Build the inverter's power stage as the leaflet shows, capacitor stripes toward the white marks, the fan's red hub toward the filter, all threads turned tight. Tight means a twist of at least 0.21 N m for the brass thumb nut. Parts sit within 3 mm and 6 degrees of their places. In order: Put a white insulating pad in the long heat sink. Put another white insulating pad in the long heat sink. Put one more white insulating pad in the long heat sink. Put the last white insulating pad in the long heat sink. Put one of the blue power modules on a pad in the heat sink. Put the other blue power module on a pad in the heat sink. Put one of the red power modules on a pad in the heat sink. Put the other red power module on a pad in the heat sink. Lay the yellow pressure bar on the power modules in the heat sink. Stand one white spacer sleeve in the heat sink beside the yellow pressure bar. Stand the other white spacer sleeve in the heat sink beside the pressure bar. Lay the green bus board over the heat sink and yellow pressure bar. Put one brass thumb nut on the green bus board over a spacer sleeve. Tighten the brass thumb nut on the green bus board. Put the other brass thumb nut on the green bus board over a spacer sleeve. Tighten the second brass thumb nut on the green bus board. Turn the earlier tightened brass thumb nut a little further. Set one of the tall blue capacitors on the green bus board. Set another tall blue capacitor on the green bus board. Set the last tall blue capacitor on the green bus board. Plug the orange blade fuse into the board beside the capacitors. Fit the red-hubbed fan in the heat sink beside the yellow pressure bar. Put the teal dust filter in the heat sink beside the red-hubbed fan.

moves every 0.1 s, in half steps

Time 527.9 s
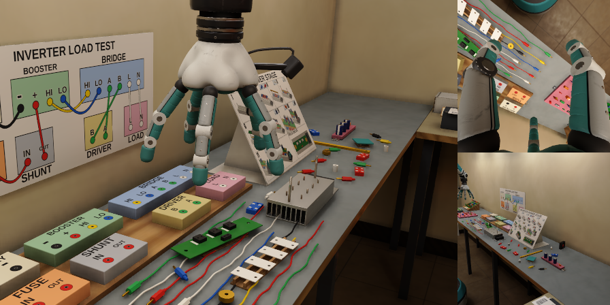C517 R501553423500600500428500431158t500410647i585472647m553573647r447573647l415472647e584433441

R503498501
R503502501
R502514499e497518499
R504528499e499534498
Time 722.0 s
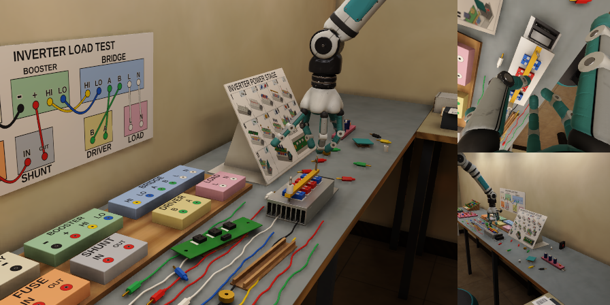C517 R566592572502600501553500415028t500478647i612463630m513518647r487518646l387463629e625454541

R583502570502552499500
R585506568502552499500
R585508568500554500500
R585512568500558500500
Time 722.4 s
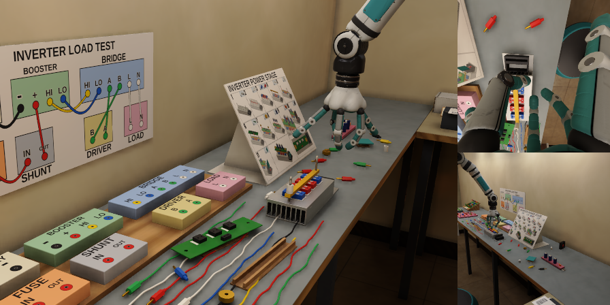C517 R583593587501600500515500401028t500478647i612463630m513518647r487518646l387463629e633451548

R582514571502558499500
R580516572502558499500
R577516575500560500500
R574516578500560500500
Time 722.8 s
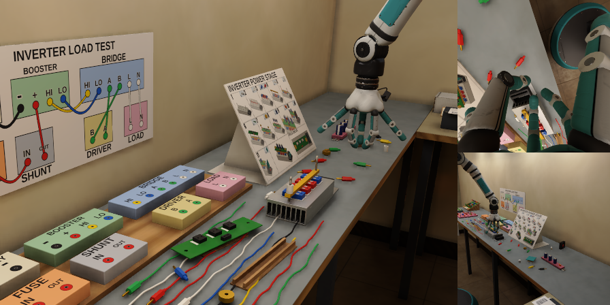C517 R600597603501600499470499404028t500478647i612463630m513518647r487518646l387463629e639452556

R567514583502560499500
R561514585502562499500
R558514589502560499500
R555514592502560499500
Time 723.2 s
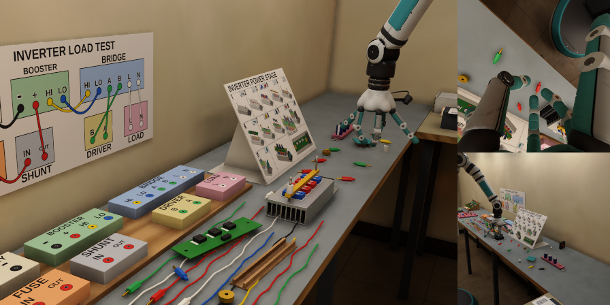C517 R611600619501600499435500424028t500478647i612463630m513518647r487518646l387463629e643456567

R550512594502560499500
R545512594502558499500
R544512595502556499500
R542514597503556501500
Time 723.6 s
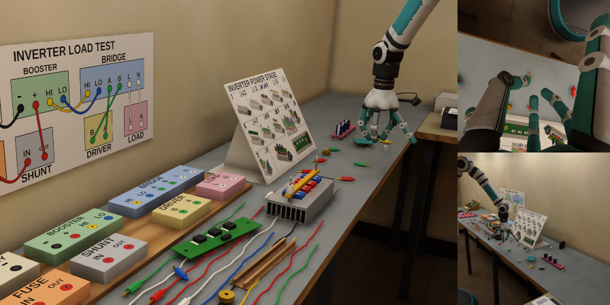C517 R622604643500600499407500464028t500478647i612463630m513518647r487518646l387463629e647464579

R541514598503554501500
R540516596502552499500
R540518596502548499500
R542520595502546499500
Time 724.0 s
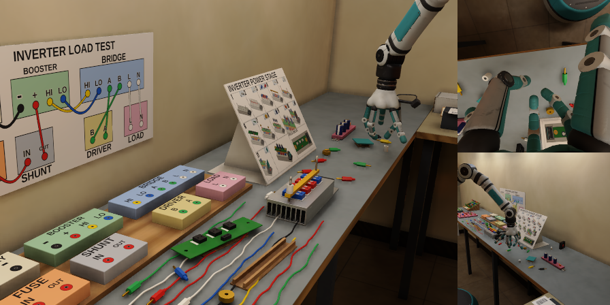C517 R631608665500600499400500502028t500478647i612463630m513518647r487518646l387463629e651476590

R543522593502544499500
R542524591502542499500
R543528582503538501500
R545530570503532501500
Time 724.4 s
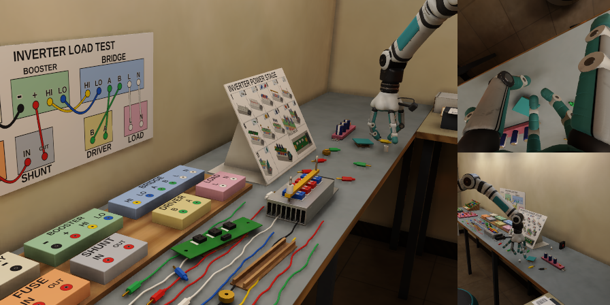C517 R640614684500600499405500532028t500478647i612463630m513518647r487518646l387463629e655492601

R538526552502520499500
R528520532502510499500
R514508514
R505500502
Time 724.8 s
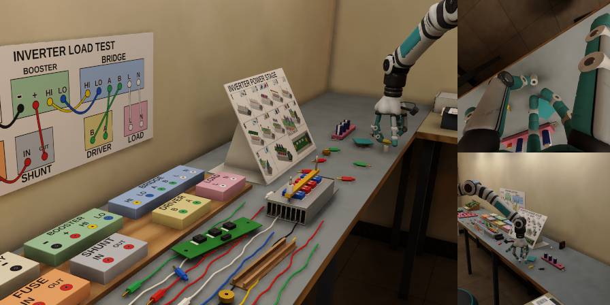C517 R645618691500600500408500538028t500478647i612463630m513518647r487518646l387463629e658502605

hold
hold
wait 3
R499496496
hold
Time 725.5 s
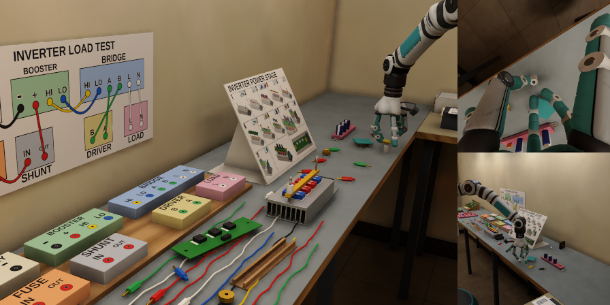C517 R645618691500600500408500538028t500478647i612463630m513518647r487518646l387463629e658501605

hold
hold
R502514495
R505528491
